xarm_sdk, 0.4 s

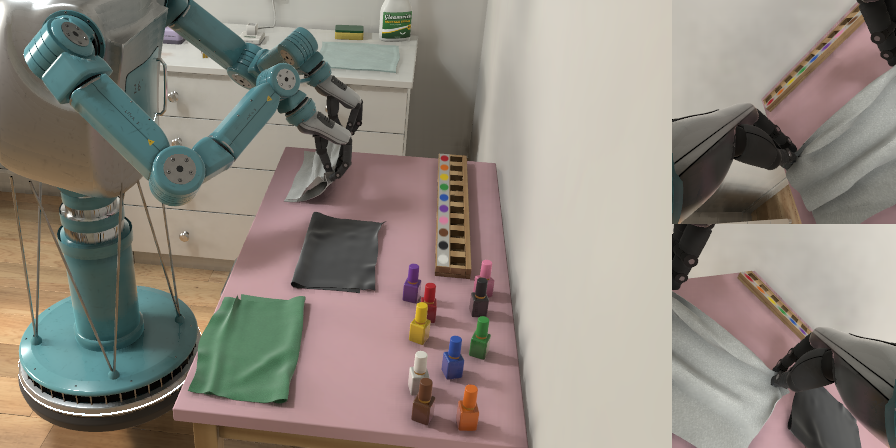R 581 -85 826, 3 0 -100, 100 1 3, 0, tips 16 41 125, 22 53 126, 2 47 125. L 580 106 826, 3 0 -100, -100 -2 -3, 0, tips 14 -41 125, 22 -50 126, 3 -47 125. Base. Camera 761 -1538 1560, -10 86 -51, 99 13 3
right.set_servo_cartesian([581.0, -85.5, 825.8, 178.0, 0.2, 90.5])
right.set_gripper_position(0)
right.move_thumb(15.5, 41.0, 125.3)
right.move_index(21.6, 52.9, 126.3)
right.move_middle(2.5, 47.3, 124.8)
left.set_servo_cartesian([580.2, 106.3, 826.2, -178.4, 0.2, -89.1])
left.set_gripper_position(0)
left.move_thumb(14.1, -40.7, 124.9)
left.move_index(21.6, -50.4, 125.7)
left.move_middle(3.1, -47.5, 124.7)
base.move(0.0, 0.0, 0.0)

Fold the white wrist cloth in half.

right.set_servo_cartesian([571.7, -86.1, 863.0, 175.5, 0.0, 90.5])
right.move_thumb(21.1, 83.2, 101.4)
right.move_index(18.5, 24.1, 111.1)
right.move_middle(5.7, 35.9, 117.7)
left.set_servo_cartesian([571.5, 105.4, 862.2, -175.9, 0.4, -89.2])
left.move_thumb(21.0, -80.9, 101.8)
left.move_index(17.8, -22.5, 109.9)
left.move_middle(5.7, -35.0, 117.1)
